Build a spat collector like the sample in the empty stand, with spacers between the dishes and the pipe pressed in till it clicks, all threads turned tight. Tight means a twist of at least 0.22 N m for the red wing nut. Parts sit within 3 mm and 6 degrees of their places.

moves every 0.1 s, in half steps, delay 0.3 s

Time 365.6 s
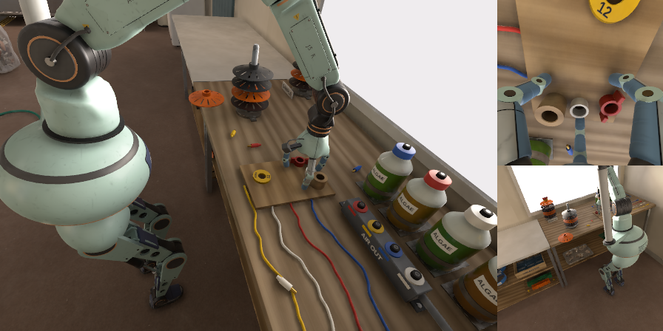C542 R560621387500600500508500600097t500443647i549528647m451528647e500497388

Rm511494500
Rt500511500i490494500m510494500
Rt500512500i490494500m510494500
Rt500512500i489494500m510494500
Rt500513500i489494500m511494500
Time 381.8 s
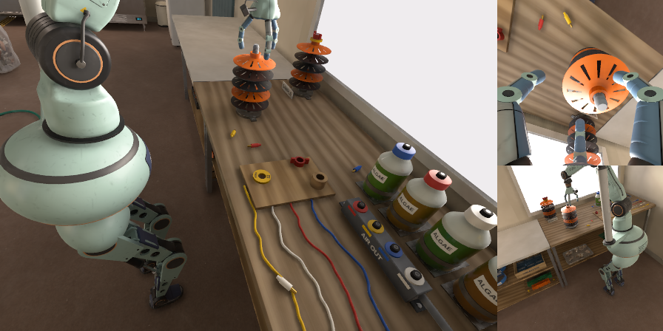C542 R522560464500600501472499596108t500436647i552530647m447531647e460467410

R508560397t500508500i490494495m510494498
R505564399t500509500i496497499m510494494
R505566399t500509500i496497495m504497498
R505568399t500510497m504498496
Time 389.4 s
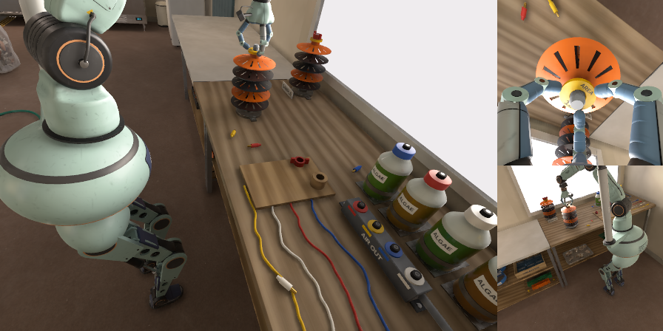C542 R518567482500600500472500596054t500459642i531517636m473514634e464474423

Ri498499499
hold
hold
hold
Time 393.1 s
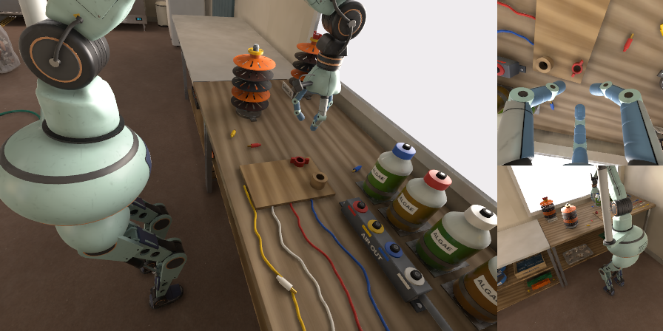C542 R559591402499600500493500600038t500468645i522512645m478512645e489483394

R500544500t500499501
R500522500
hold
hold
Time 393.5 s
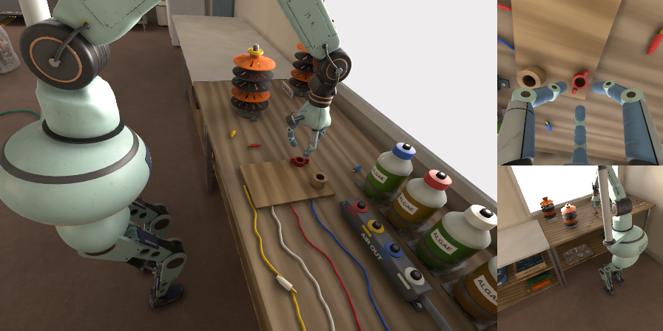C542 R560609401499600500496500600047t500468646i527516646m473516646e495491395

hold
R500510500
R500524500
R500534500
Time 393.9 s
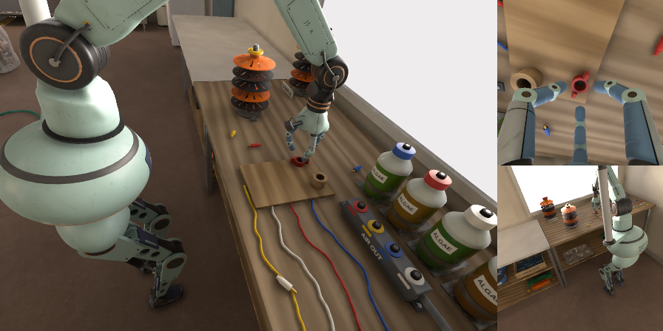C542 R560611401500600500496500600047t500468647i528516646m473516646e496491395

R500538500
R500532500
R500524500
R500514500
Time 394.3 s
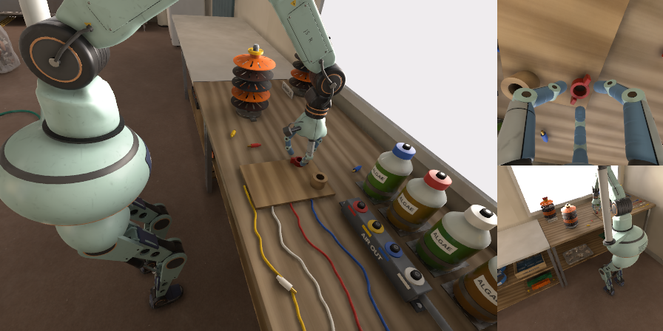C542 R560618401500600500496500600047t500468647i528516646m473516646e498495395

hold
hold
Rt500506500i495497500m505497500
Rt500513500i490494500m510494500
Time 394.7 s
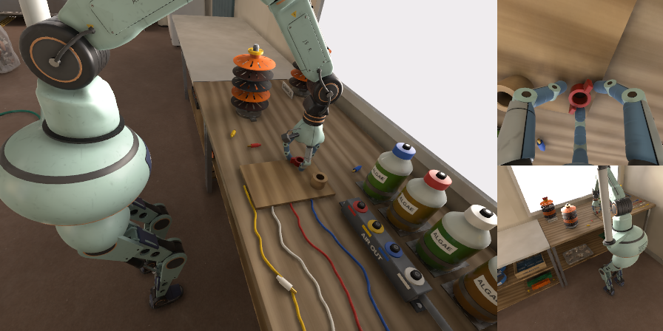C542 R560621401500600500496500600047t500468647i528516646m473516646e500497396

Ri490494500m510494500
Rt500506500i496498500m504497500
Rt500502499
Rt500508496i491495495m509495495
Rt500514493i483490491m517490491
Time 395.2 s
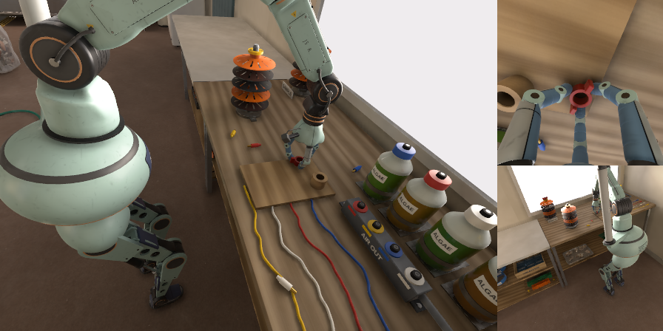C542 R560621401500600500496500600031t500478648i521512647m479512647e500497395

Rt500518491i479487488m521488488
Rt500517492i480488489
Rt500516493
hold
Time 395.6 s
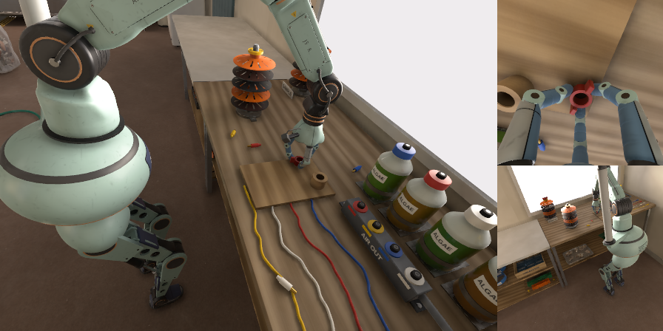C542 R560621401500600500496500600028t500480646i520512646m480512646e500497395

hold
R500482500
R500462500
R498436504
R494416512
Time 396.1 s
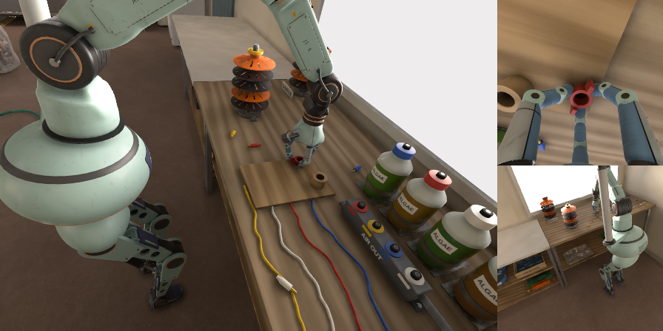C542 R560620401500600500496500600028t500480646i520512646m481511646e499496395

R485402531
R474400552
R464408569500502500500
R458418578
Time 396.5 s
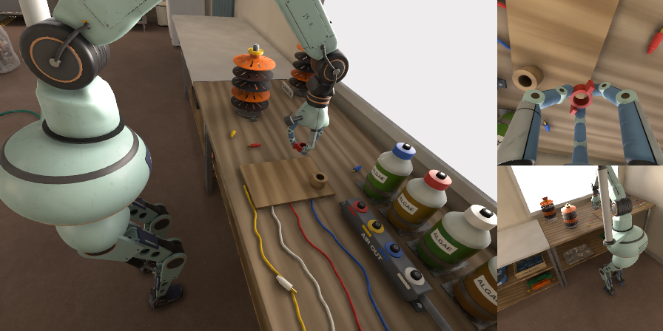C542 R558602404500600500496500600028t500480646i520512646m481511646e491486396

R456426585500502500500
R454432589501504502500
R452434590501504502500
R452434590501504502500
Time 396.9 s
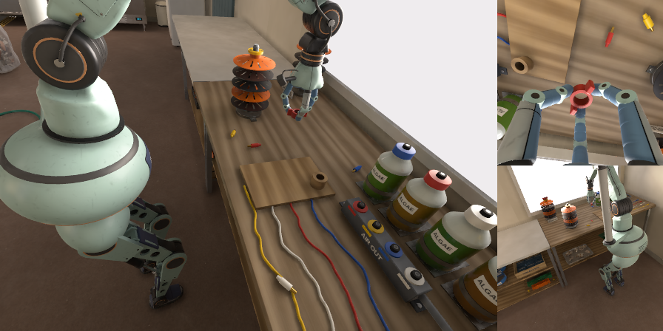C542 R549584421501600500497500600028t500480646i520512646m481511646e478475401

R452436590
R453436592501504502500
R452436593
R450440594500502500500
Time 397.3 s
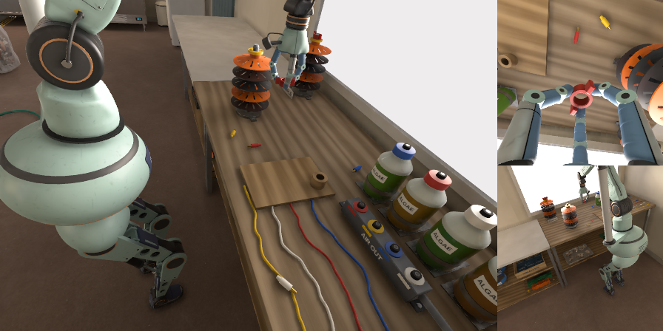C542 R539569441500600500500500600028t500480646i520512646m481511646e469470406

R448448598500502500500
R448460598501502502500
R452480593501502502500
R458500578501502502500
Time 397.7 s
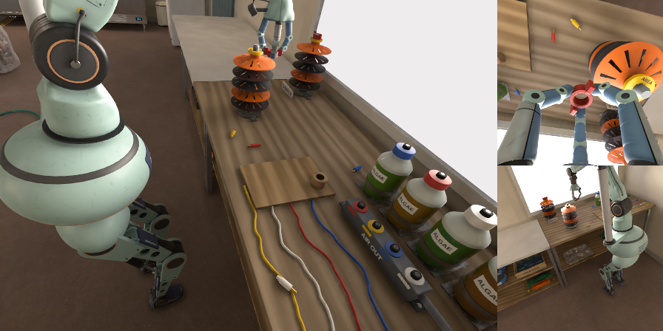C542 R528556462501600499502501600028t500480646i520512646m481511646e462468412

R470512554
R484518529
R494514512
hold
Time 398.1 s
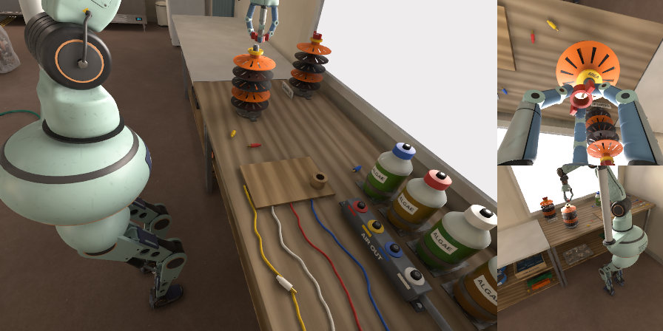C542 R519554479500600499504501600028t500480646i520512646m481511646e461471419

R500500500
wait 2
R500504497
R501510494
R500512497
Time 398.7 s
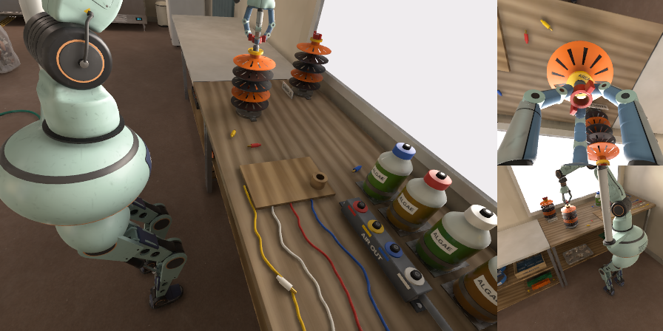C542 R518556481500600500504500600028t500480646i520512646m481511646e461471420

R500512500
R500512500
R500510500500506500500i480487489m520490489
R500506500500538500500
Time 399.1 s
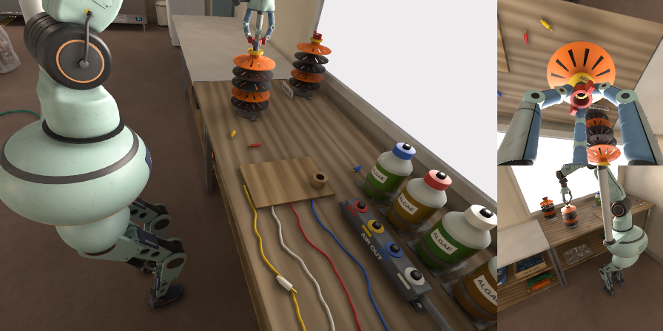C542 R518558480500600500504500600028t500480646i520512646m481511646e461472420

R500504500500574500500
R500504500500590500500
R500504500500592500500i478490489m518487490
R500504500502592499500
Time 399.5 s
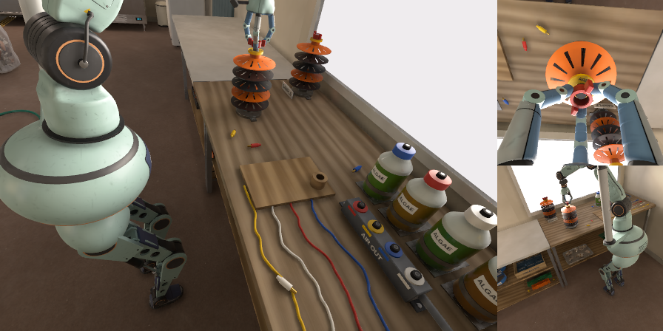C542 R518559480500600500532500595028t500480646i521510646m482513646e462472420

R500504500502592499500i478492489m517486490
R500504500500594500500
R503504500500592500500
R503504500500592500500
